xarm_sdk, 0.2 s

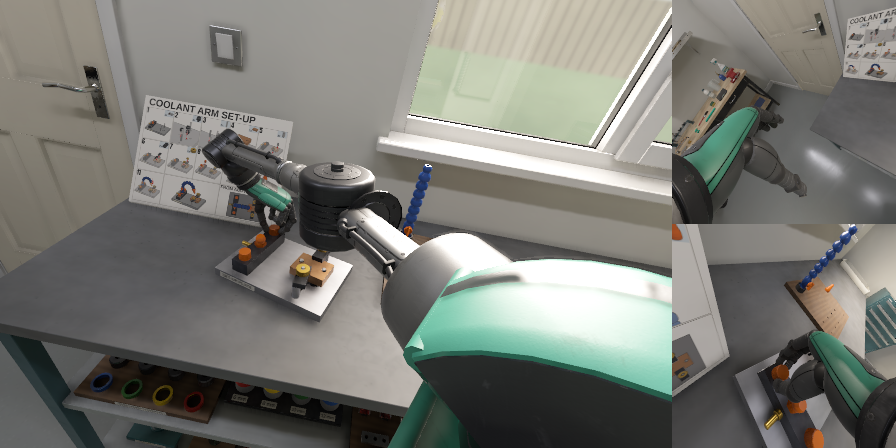R 580 -510 69, 0 0 -100, -68 -74 0, 20, tips 13 29 124, 24 63 125, 6 64 126, -10 43 56, -22 42 51. L 555 -38 489, 0 0 -100, -100 0 0, 96, tips 15 12 123, 21 -106 124, 4 -106 125, -13 -107 122, -28 -104 102. Base. Head -53 26. Camera 135 -73 487, 45 -72 -53, -79 -60 14
right.set_servo_cartesian([579.7, -509.8, 68.7, 179.9, -0.1, -42.5])
right.set_gripper_position(176)
right.move_thumb(12.8, 28.9, 124.5)
right.move_index(23.6, 63.3, 125.1)
right.move_middle(5.5, 64.2, 126.1)
right.move_ring(-10.0, 42.8, 56.0)
right.move_little(-21.9, 41.8, 50.9)
left.set_servo_cartesian([555.0, -37.8, 488.7, 180.0, -0.1, -90.0])
left.set_gripper_position(850)
left.move_thumb(15.1, 12.0, 123.1)
left.move_index(21.1, -105.7, 124.2)
left.move_middle(4.0, -106.2, 125.3)
left.move_ring(-12.5, -106.9, 121.5)
left.move_little(-28.1, -104.4, 102.2)
base.move(0.0, 0.0, 0.0)
head.move(-53.4, 26.3)

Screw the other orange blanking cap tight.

right.set_servo_cartesian([579.9, -509.9, 68.2, 180.0, 0.4, -39.0])
right.set_gripper_position(202)
right.move_thumb(12.9, 27.0, 124.5)
right.move_index(23.6, 65.3, 125.1)
right.move_middle(5.5, 66.1, 126.0)
right.move_ring(-10.2, 43.0, 55.9)
right.move_little(-21.2, 41.0, 51.6)
left.set_servo_cartesian([555.4, -38.3, 488.4, 180.0, -0.1, -90.0])
base.move(-0.1, 0.0, 0.0)
